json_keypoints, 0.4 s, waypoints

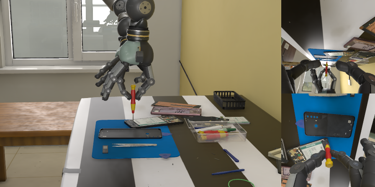R 351 32 800, -7 1 -100, -99 -11 7, 5, tips 0 -13 144, 23 78 145, 0 11 146, -23 78 145. L 347 263 786, 0 -71 -70, 100 0 0, 29, tips 0 25 129, 23 -102 129, 0 -22 131, -23 -103 129. Base. Camera 307 -1061 1051, 6 97 -22, 100 -6 0
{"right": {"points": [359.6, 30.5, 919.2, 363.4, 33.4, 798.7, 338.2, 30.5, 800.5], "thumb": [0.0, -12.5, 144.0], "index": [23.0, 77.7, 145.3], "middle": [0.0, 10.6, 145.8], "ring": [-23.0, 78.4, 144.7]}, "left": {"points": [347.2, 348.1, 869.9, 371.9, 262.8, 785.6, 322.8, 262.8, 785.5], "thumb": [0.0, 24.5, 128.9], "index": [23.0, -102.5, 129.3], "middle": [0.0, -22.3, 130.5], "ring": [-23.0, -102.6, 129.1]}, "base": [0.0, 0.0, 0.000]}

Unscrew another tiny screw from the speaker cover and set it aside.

{"right": {"points": [356.9, 39.5, 916.5, 355.2, 41.4, 796.2, 345.5, 23.9, 797.7], "thumb": [0.0, 5.3, 135.4], "index": [23.0, 77.7, 144.5], "middle": [0.0, -18.7, 129.6], "ring": [-23.0, 78.1, 144.8]}, "left": {"points": [347.3, 348.3, 870.0, 371.9, 263.0, 785.6, 322.7, 263.1, 785.5], "thumb": [0.0, 25.2, 128.9], "index": [23.0, -102.1, 129.5], "middle": [0.0, -22.2, 130.5], "ring": [-23.0, -102.0, 129.6]}}
